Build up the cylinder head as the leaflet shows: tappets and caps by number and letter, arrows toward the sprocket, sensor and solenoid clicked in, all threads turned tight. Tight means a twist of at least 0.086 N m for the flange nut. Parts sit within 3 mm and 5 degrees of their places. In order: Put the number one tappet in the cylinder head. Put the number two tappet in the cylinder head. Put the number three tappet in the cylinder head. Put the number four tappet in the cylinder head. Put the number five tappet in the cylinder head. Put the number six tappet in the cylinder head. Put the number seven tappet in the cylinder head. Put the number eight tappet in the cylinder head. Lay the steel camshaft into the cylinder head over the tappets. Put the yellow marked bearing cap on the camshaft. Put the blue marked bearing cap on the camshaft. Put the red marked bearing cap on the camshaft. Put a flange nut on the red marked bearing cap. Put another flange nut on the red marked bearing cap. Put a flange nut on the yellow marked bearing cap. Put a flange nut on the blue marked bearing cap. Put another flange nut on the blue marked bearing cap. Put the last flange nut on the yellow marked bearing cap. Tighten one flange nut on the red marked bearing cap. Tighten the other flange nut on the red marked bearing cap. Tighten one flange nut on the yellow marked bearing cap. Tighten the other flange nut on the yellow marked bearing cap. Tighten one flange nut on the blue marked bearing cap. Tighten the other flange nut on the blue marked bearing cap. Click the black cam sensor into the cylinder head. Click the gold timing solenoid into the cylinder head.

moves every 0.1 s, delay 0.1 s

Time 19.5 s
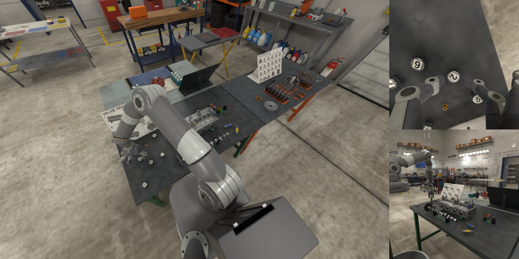C554 R398727349500600500400500496042t500466676i530625657m500532678r470625657e461581344 E474555

hold
R500501500
hold
Rt500504500m500495500
Rt500510500m500494500
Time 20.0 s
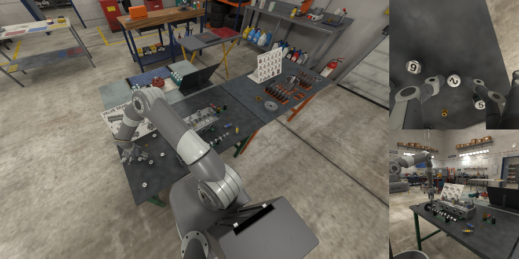C554 R398730349500600500400500496042t500466676i530625657m500532678r470625657e459583344 E474555

hold
Rt500505500m500494500
Rt500500499m500498499
Rt500503499i500497502m500492498r500498502
Rt500507498i500493506m500488496r500493506
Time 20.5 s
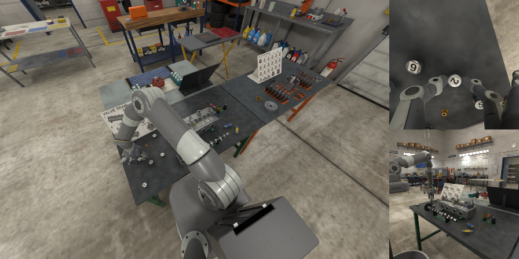C554 R398730349500600500400500496029t500473676i530625657m500526679r470625657e460583344 E474555

Rt500509497i500493506m500486495r500493506
Rt500509497i500492506r500492506
Rt500510497i500492506m500486495r500492506
Ri500492506r500492506
Ri500492505r500492505
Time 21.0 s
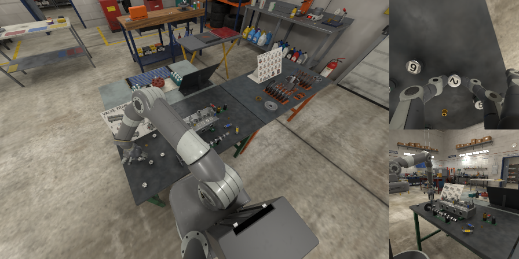C554 R398730349500600500400500496027t500474675i530615665m500524678r470615664e460583344 E474555

Ri500492505r500492505
R500498500i500492505r500492505
R500492500i500492505r500492505
R502483502500501500500i500492504r500492505
R510473507500503500500
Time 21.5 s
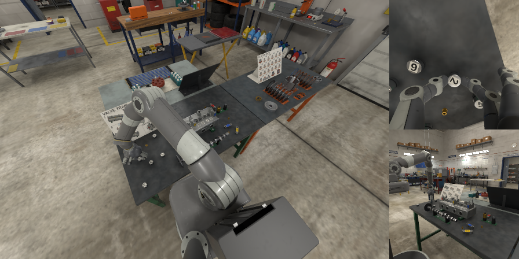C554 R398729349500600500400500496026t500474675i530603672m500524678r470603672e460582344 E474555

R520466514500505500500i500496502r500496502
R530463522500507500500i500496501r500499500
R538462527500509500500
R541462529500510499500i500498501m500486496r500499500
R541462529499510499500r500497501
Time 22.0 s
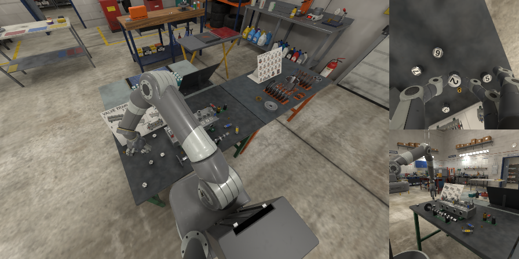C554 R410710358499600501400499507026t500474675i530594676m500524678r470598675e474566345 E474555

R540463529499509499500e542474503
R540463529499509499500
R541463529499510499500
R541463529500510499500
R540464530500510500500
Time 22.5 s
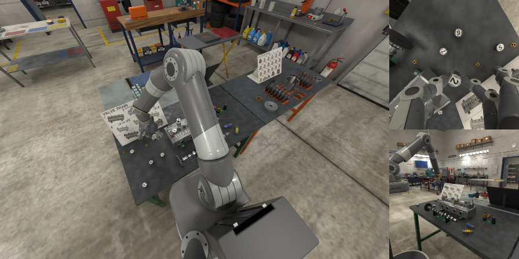C554 R433689374500600500403500525026t500475675i530595676m500524678r470595676e496550344 E474555

R542468531499510500500
R546482533499511499500
R547498534500512499500
R545516533500511499500
R539530529500509499500
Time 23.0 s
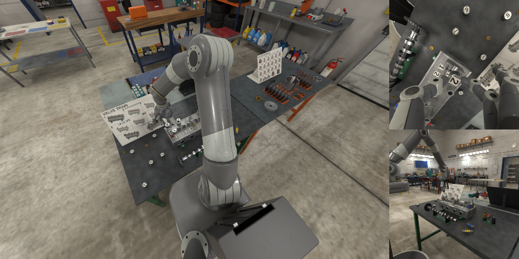C554 R457677392500600500410499544026t500475675i530595676m500524678r470595676e512543341 E474555

R528538521500506500500
R517537512500504500500
R508528505e500516515
R501517501e499510508
R500508500501500500500e499504503
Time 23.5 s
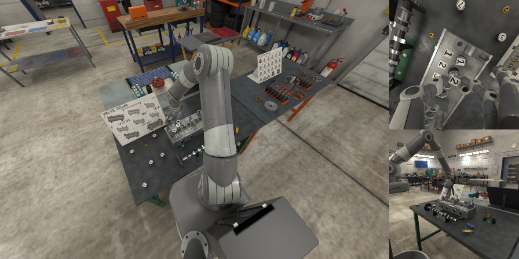C554 R471695402500600499416501554026t500475675i530595676m500524678r470595676e516553352 E474555

hold
hold
hold
hold
R500504499
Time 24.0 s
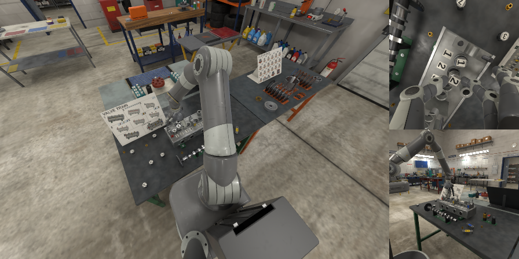C554 R471697402500600500416500554026t500475675i530595676m500524678r470595676e515554353 E474555

R501509499
R501510499
R501509500
R501509500
R500509499
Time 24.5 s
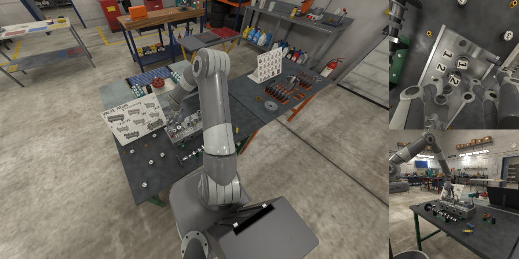C554 R471701401500600500416500554026t500475675i530595676m500525678r470595676e514556355 E474555

R500506500
hold
hold
Rt500506498m500489496
Rt500502499m500496499
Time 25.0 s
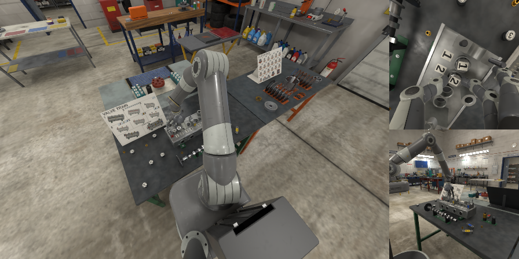C554 R471703402500600500416500554026t500475675i530595676m500524678r470595676e514557356 E474555

R500501499t500499500m500501500
Rt500498500m500502500
Rt500497500m500503500
Rt500496500m500504500
Rt500495500i500515492m500505500r500514492
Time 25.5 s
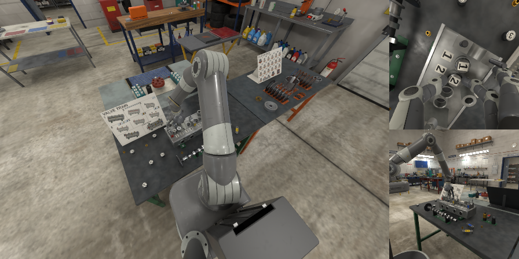C554 R471703401500600500416500554032t500472675i530595676m500527678r470595676e514557356 E474555

Ri500519489r500517491
Rt500497500i500523485m500502500r500517490
Ri500516489r500515490
R500499500i500511492r500513490
R500495500i500506495r500511492
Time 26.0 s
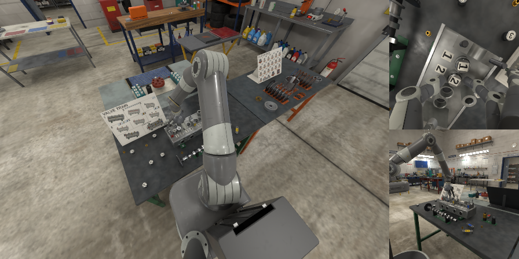C554 R471703401500600500416500554041t500468675i530620661m500532678r470616664e514558356 E474555

R500491500i500503497
R500489500
R500489500r500501499
R500493500
hold
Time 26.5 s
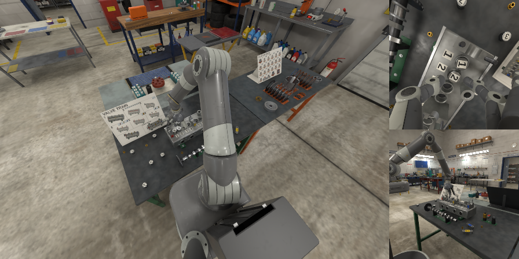C554 R471699401500600500416500554041t500467675i530624657m500532678r470624657e515555354 E474555

hold
R500493501
R498483500500499500500
R490471500500496500500
R479464499500493500500t500499500
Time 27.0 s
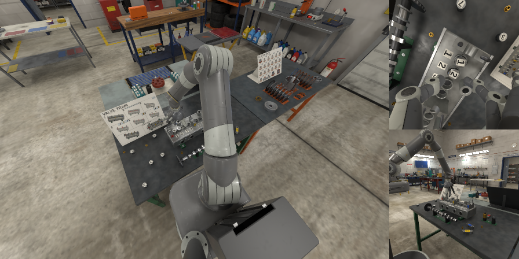C554 R470693401500600500415500553041t500467675i530624657m500531678r470625657e515553352 E474555

R465465500500488500500
R453473500500483499500
R447487501500480499500
R445501500499478500500
R450519500500478500500
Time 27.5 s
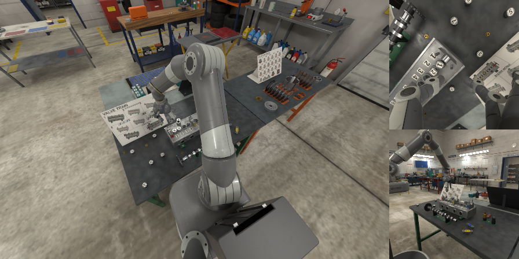C554 R447680401500600500403500525042t500467675i530624657m500532678r470625657e508550349 E474555

R456533500500479500500e474534520
R463542500500481501500e476539521
R468547500501483501500e476539517
R472548500501484501500
R473546500501485501500
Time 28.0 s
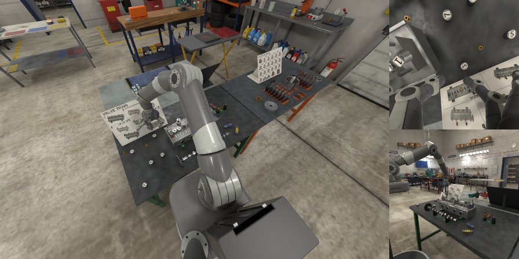C554 R425700401501600499401501488042t500467675i530624657m500532678r470625657e493570359 E474555

R478540500501488501500
R485532500501491501500
R492522500501494501500
R497514501
R499507501
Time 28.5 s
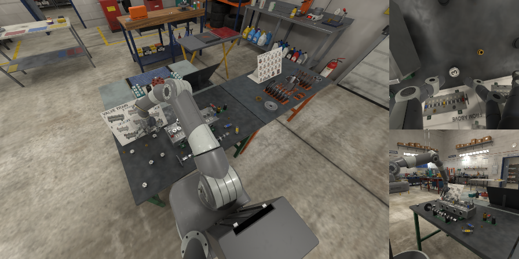C554 R416718401501600500405500470042t500467675i530624657m500532678r470625657e484587362 E474555

hold
hold
R501500500
hold
hold
hold
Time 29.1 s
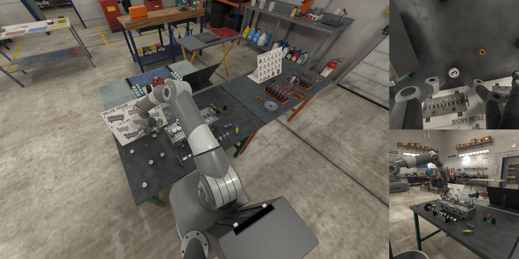C554 R416719401500600500405500470042t500467675i530624657m500532678r470625657e483588363 E474555

R500506499
R500513499
R500519500
R500520500
R501517500
